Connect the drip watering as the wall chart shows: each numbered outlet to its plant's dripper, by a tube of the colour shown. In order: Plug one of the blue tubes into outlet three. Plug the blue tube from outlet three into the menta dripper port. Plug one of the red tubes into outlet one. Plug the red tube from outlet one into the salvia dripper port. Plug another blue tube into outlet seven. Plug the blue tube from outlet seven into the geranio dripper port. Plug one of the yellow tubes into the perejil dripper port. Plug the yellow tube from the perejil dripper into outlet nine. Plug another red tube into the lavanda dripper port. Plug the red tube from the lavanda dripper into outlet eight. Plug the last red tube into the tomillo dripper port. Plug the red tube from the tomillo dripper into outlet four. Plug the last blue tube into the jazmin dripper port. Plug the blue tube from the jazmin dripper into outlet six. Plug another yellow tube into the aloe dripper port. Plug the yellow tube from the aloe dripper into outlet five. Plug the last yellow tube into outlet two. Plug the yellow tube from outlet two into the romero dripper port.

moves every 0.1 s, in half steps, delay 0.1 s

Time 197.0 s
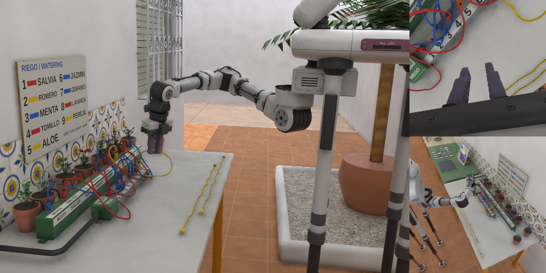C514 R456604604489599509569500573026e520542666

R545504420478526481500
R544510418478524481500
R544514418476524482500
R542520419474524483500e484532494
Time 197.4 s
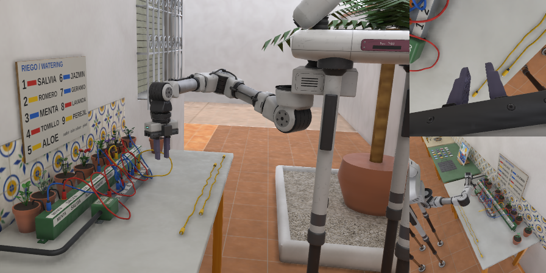C514 R467606584506599491583500556026e515547663

R540526423476524485500
R538530427474526486500
R537534430472526487500
R534540436473524489500
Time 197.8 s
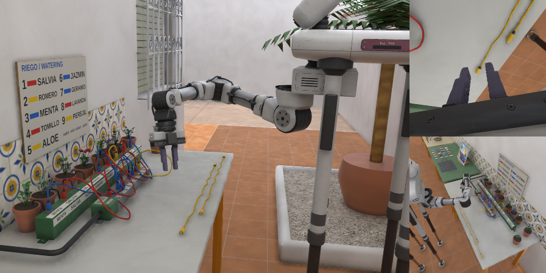C514 R474611569512596473591500541026e513557663

R532544440473524492500
R527548446471526493500e512558518
R524552453471526493500e518562519
R519558461472524494500e523568521
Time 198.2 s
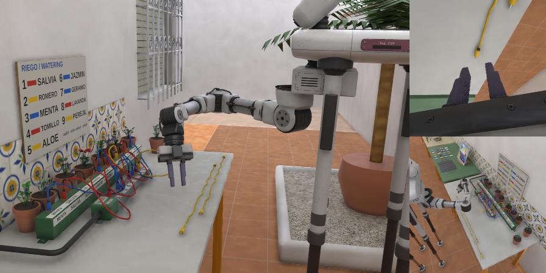C514 R481621557511587452597500523026e515569666

R515562468471524496500e533576524
R512564475470524498500e543580524
R511564483473524499500e546580522
R504538492483516499500
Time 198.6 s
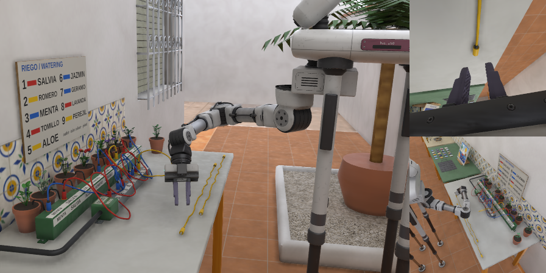C514 R484636550502572431600500503026e523586671

R501514497
R500502500500500500500
hold
R499502498
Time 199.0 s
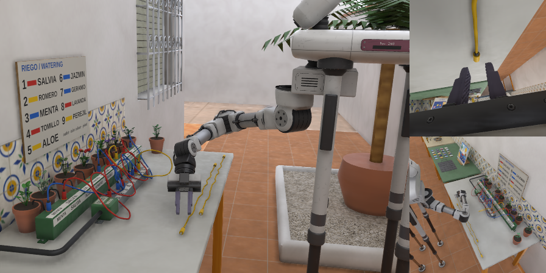C514 R484638549500571429600500501026e524588671

R500516478
R502530460
R501534458
R499532469
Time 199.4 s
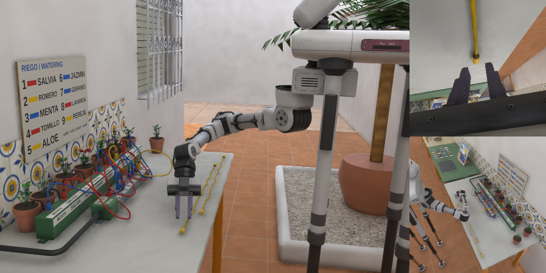C514 R484642544501571429600500501026e520591667

R499528481
R499524488
R500516493
hold
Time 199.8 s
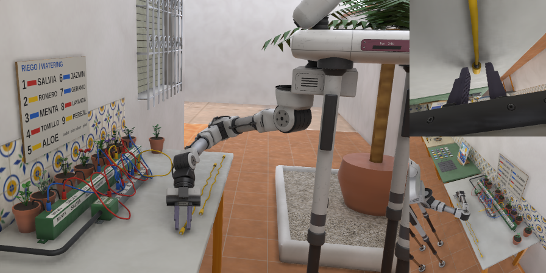C514 R484648540501571429600500501026e518595664

R500502500
hold
R500502500500500500474
hold
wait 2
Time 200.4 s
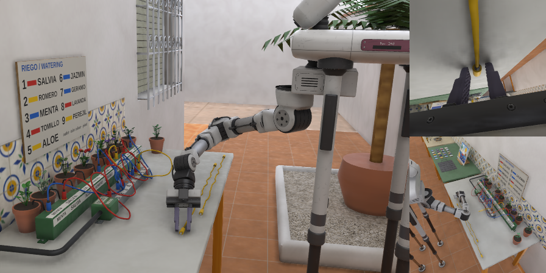C514 R484648540500571429600501501016e518595664

hold
hold
hold
hold
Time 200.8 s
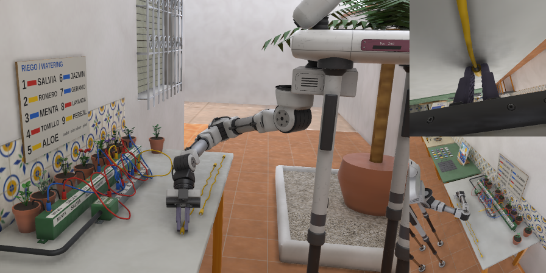C514 R484648540500570429600501501013e518595664

R497480502506496498500e485474496
R489458505512490499500e472452490
R479448509518484502500e463436484
R471448514523480502500
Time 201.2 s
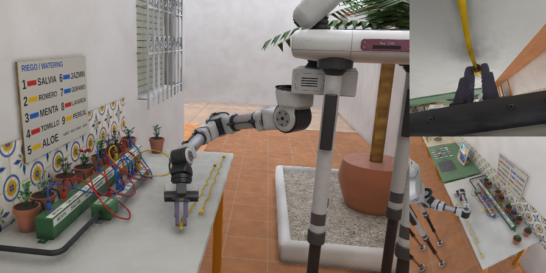C514 R482641541504576435600501508013e513586662

R462448518528478503500
R457448522529476504500
R451450523528476506500
R446454527527476508500
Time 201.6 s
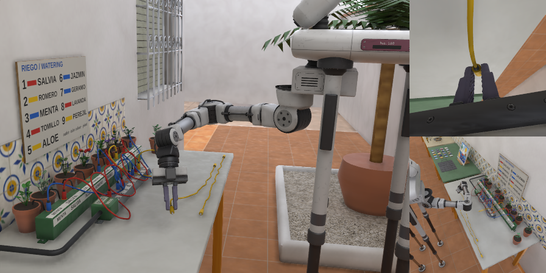C514 R471628546512589456596500527013e504572654

R441458530528476510500e472438458
R437460532528476510500e473438453
R434462534527476511500e478450457
R431464537525476512500e482456459
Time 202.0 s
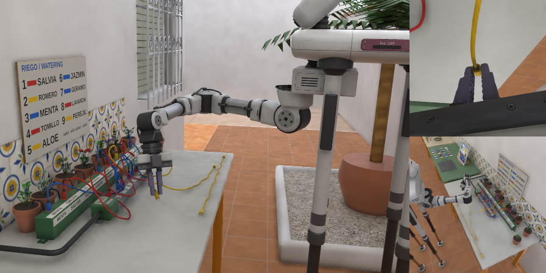C514 R459621552511596475591500542013e499560644

R427468539526476514500e484458458
R426472537527476516500e486464457
R425476538526476517500e489464459
R423478539524476518500
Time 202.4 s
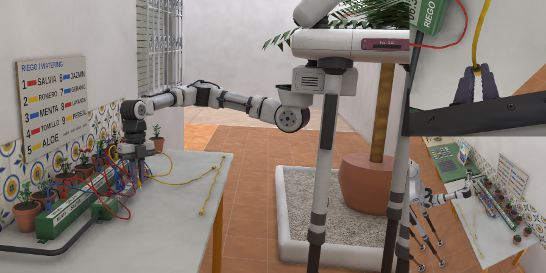C514 R443614560504600495581500558013e496552635

R423480539522476519500
R423486539522476519500
R423490539522476522500e496482476
R425492538520474523500e498484482
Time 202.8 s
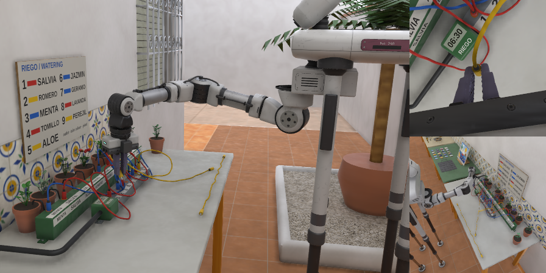C514 R425611570487598512568500574013e494548629

R426496537518474524500e498492489
R428500536518476524500e497498492
R433504533517476525500e499498498
R436508531515476526500e502502506
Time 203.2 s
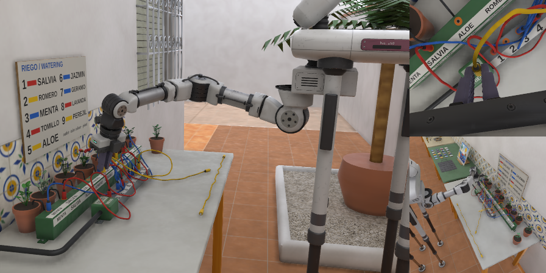C514 R411610577470593520555500583013e494547627

R440512528515474526500e502506511
R443518526512474526500e503508515
R448524523511476527500
R453526519511476527500
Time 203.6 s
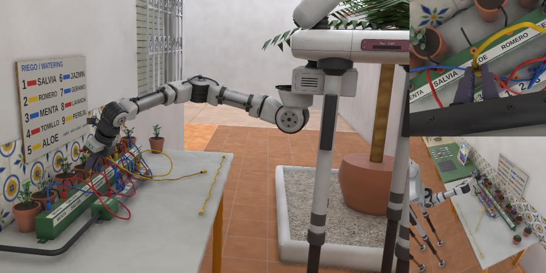C514 R397614583446582522537500593013e494549629

R460530515508476526500
R465532512507478524500
R472536509505484518500
R480536506502492511500e496520501
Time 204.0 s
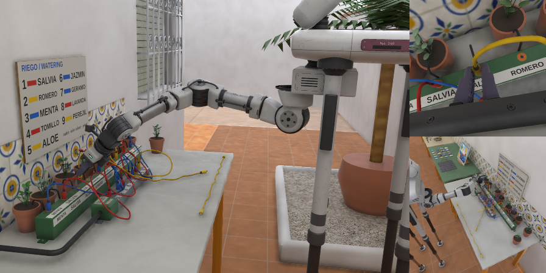C514 R391620585433572517525500597013e495554633

R488522503501496504500
hold
R500502500
hold
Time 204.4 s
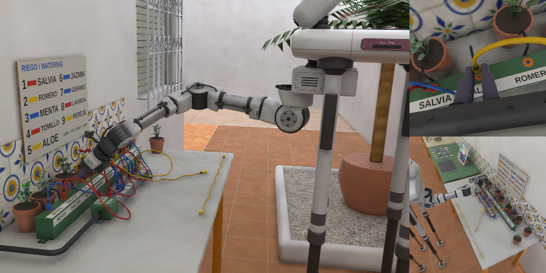C514 R389623586431571516523500597013e494555633

hold
hold
R500498500
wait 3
R501508497
R501516494
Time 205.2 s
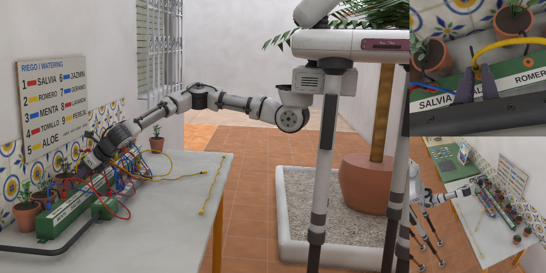C514 R389623585431571516523500597013e494555633

R499520496
R499518498
R500518500
R502520499
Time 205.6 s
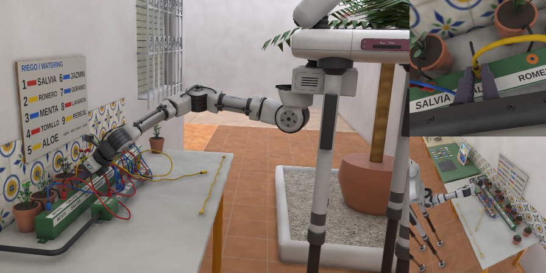C514 R389627585431570516523500597013e494558632

R502524499
R502528499
hold
hold
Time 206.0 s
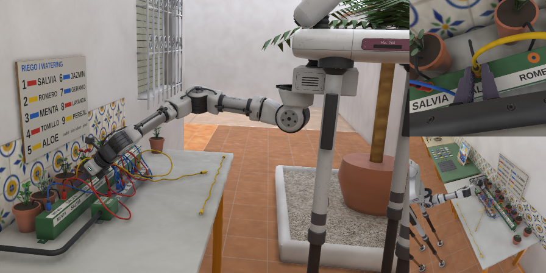C514 R389629585430569517523500597013e493559632

R502506499e499492496
R502498499
R502496499
hold
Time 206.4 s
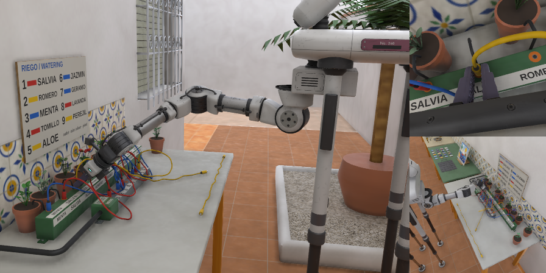C514 R389629585431570516523500597013e493558632

hold
R502496499500500500510
hold
hold
hold
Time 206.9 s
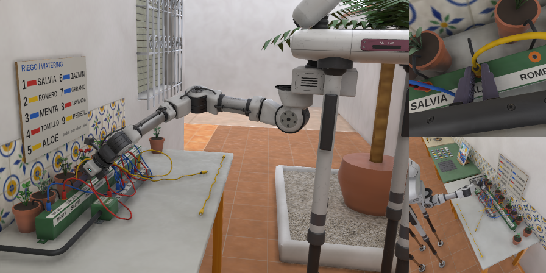C514 R389629585431571516523500597015e493558632

hold
hold
hold
hold
R519480497
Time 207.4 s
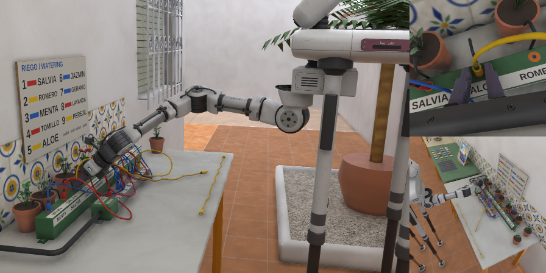C514 R390628585431571516523500597023e494558632

R538460492499500498500
R544448494498498494500
R543446500498494487503e521454527
R542448513497488478500e526450531
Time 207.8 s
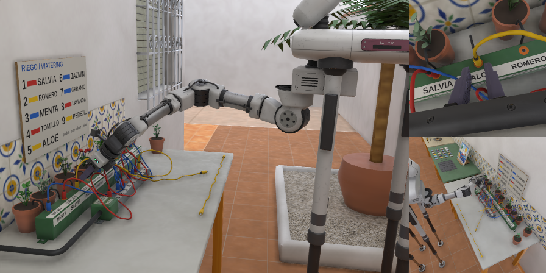C514 R398618584434574514521500598023e497550637

R544448523494484470500
R552450535494482466500
R561456548496482465500
R570464562498482465500e542478556
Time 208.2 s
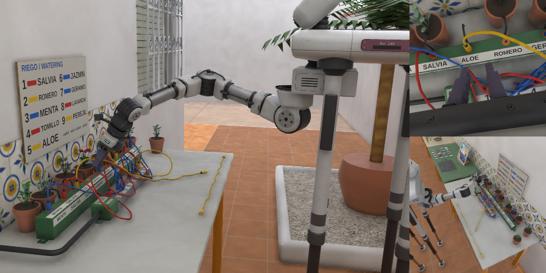C514 R409608591452587504508500600026e504542647

R575470570498482465500e545482557
R580478577498482465500e548488557
R580484581499482467500e550490553
R582490583501484468500e551494550
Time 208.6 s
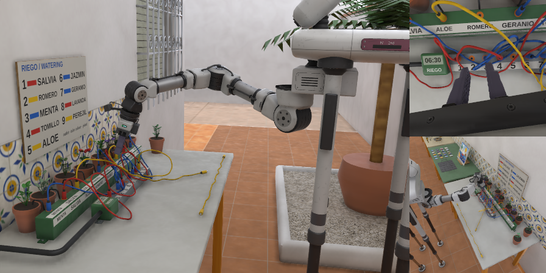C514 R428602609476597499493499600026e515539660

R583496584502484470500e547496545
R584500586502484470500e549498544
R584504586504484471500e548498540
R582510587504486471500e545500535
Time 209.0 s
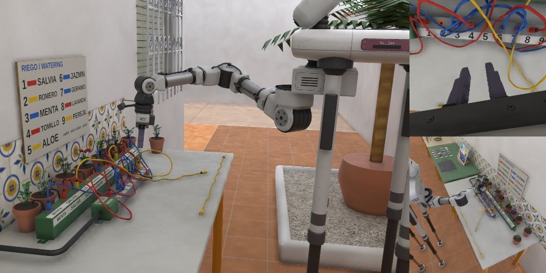C514 R444602626494600499483500598026e526538669

R581514585506486472500e544500530
R580518588506486472500e543502529
R580522588507484471500e538502525
R579526586509484470500e536502522
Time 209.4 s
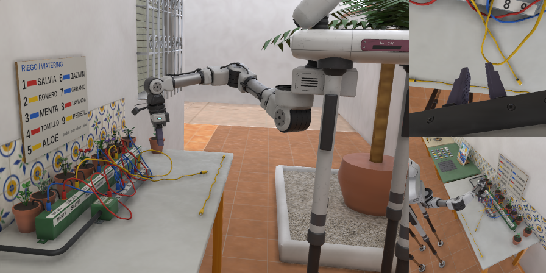C514 R461606644514599504472500596026e535538676

R578530585510484472500e532506519
R575538584510484472500e528508517
R573544581512484471500e519512514
R569550574513482469500e508514509
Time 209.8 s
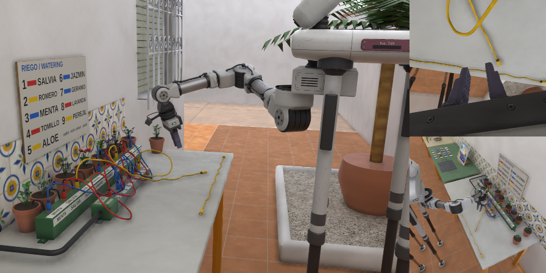C514 R479616664536592517459500591026e542540680

R563556569515482468500e499518506
R552562559516482470500e487524502
R542568549516482470500e473530496
R533574538519480471500e460540491
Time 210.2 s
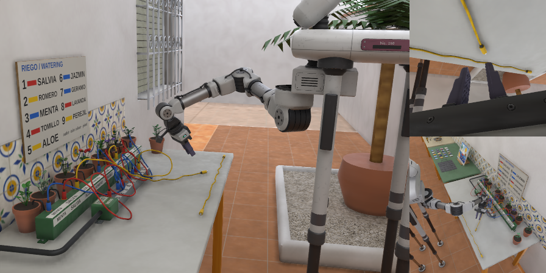C514 R489628675551581530448500586026e539545680

R521572527518482473500e455544487
R512546514511488483500e470532491
R502516503504496495500e487508494
Re496498498
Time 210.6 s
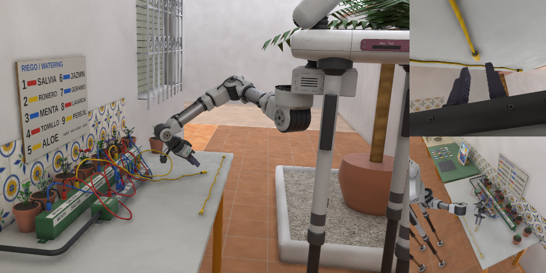C514 R492638679557571541441501581026e533551679

hold
R503504501
R519518511500496500500
R536530522500492500500
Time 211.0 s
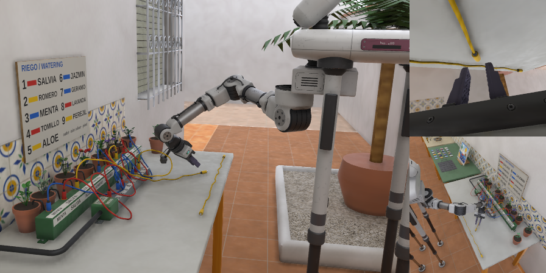C514 R494640680557571542440500580026e534552679

R536534522500494500500
R528534517500496500500
R518530512
R510526508
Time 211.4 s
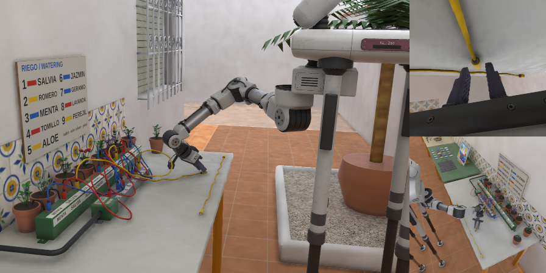C514 R500647684555571544437500578026e538555682

R505516504
hold
hold
R500502500500500500474
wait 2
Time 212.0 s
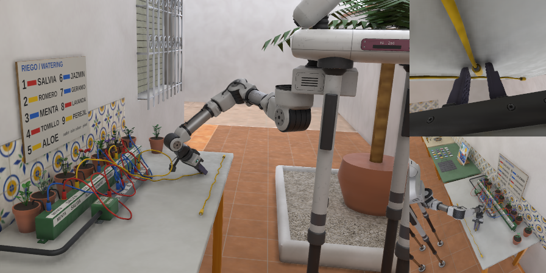C514 R500649685555571545437500578022e538556682

hold
hold
hold
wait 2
R498472497496502505500
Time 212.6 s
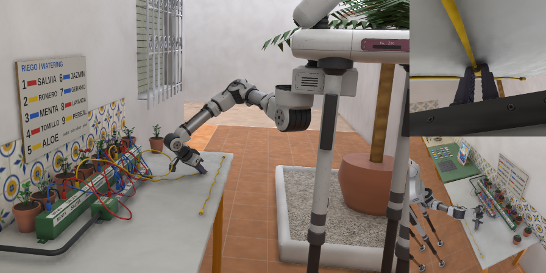C514 R500649685555571545437500578012e538556682

R491440494492506510500e527454504
R482418488488512518500e537442504
R474412479484516523500e544444504
R465414473482518527500e541454504
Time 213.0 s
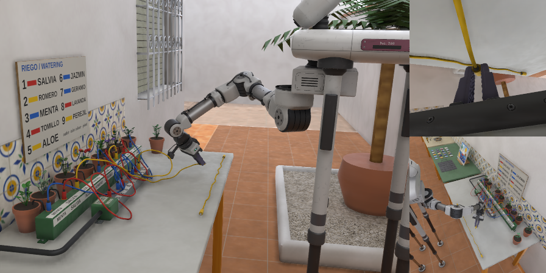C514 R496630681547582532445499583012e546545683

R459420467482518527500e536466503
R453428459483518528500e526472499
R448438455484518530500e518478498
R442446450484518530500e511484498
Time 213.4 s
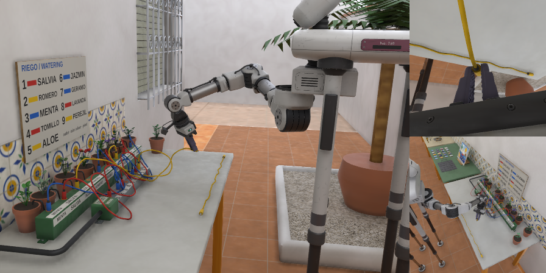C514 R487617673533593518455499589012e552538683

R438452447486518529500
R436462444487518531500e499516506
R434470441488518532500e498534511
R431478440491518533500e493528507
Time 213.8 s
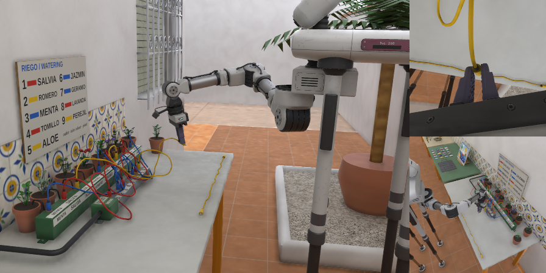C514 R472607659510599503470500595012e552541684

R428484440491518533500e486514500
R429492437491516533500e483508497
R430498438493516533500
R430506441493518533500
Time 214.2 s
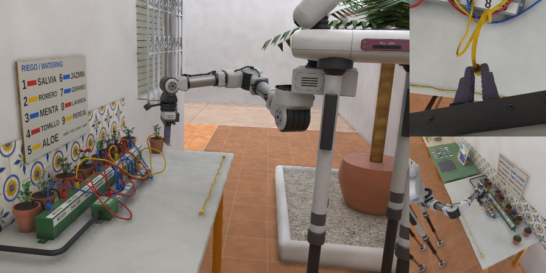C514 R456605646486599498482499598012e548543683

R429514444494518535500
R431522447497518536500e477512494
R435528452499518534500
R438532457499516534500
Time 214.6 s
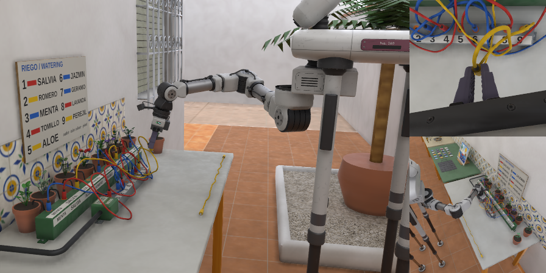C514 R443609636464593499495499600012e542546682

R441540462499516534500
R446548469502518535500
R450554476502518535500
R456556484502516532500e475554495
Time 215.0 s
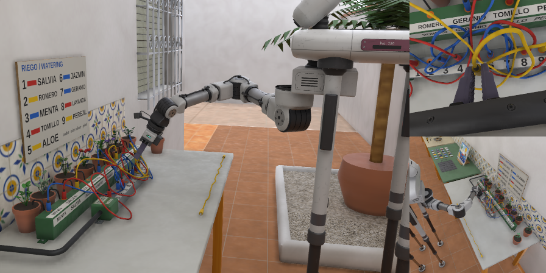C514 R430620629440580506510500600012e535555680

R460558491504514528500e473560492
R469556497504510521500e477558491
R478548500503506512500e485548496
R488530501502502506500e493528497
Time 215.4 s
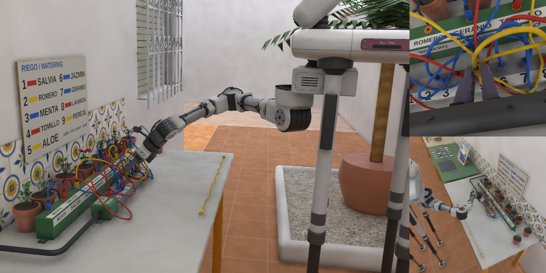C514 R423630628430571511516500599012e531567679

hold
hold
hold
R499502503
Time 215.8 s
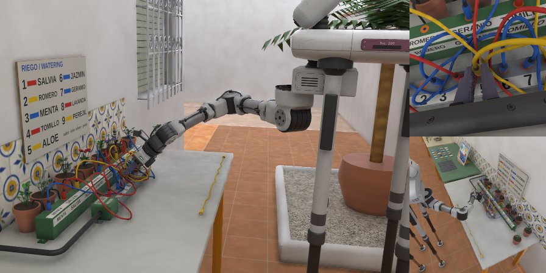C514 R423631628430570511516500599012e530568679

hold
hold
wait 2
R501508504
R502514506
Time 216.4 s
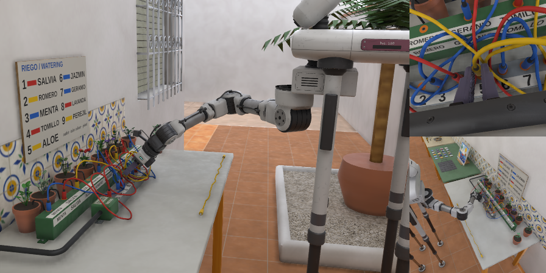C514 R423632628430571512516500599012e531568679

R501514502
R499512496
hold
R499504498
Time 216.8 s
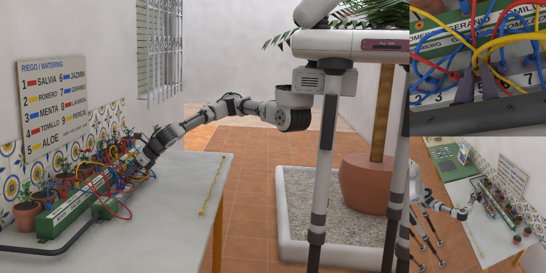C514 R423634628430570512516500599012e530570679

R497506499
R499510498
R500514500
R500518500
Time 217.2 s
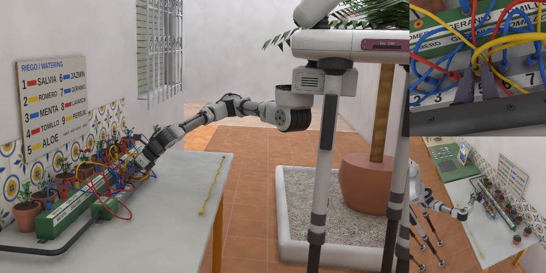C514 R423635628430570512516500599012e530571678

R500524500
R500528500
hold
hold
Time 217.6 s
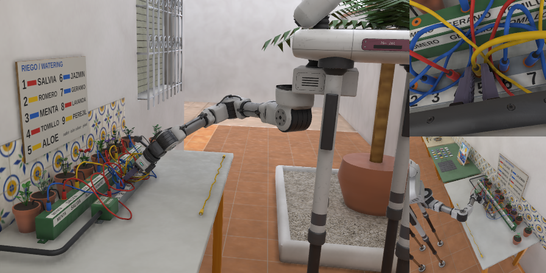C514 R423637628429569512516500599012e530573678

R502506499e497488499
R502498499
R502496499
hold
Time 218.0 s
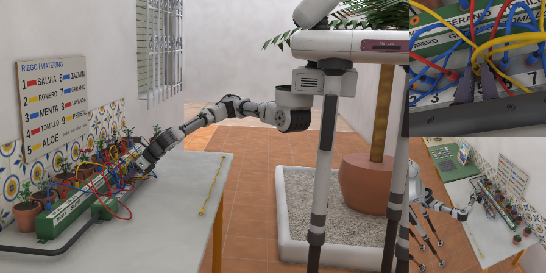C514 R423637628430570512516500599012e530572678

hold
R502496499500500500510
hold
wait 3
R501498502
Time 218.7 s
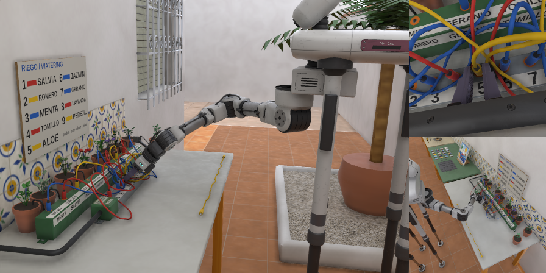C514 R423637628430570512516500599022e530571678

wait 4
R498502501
R499502503
hold
hold
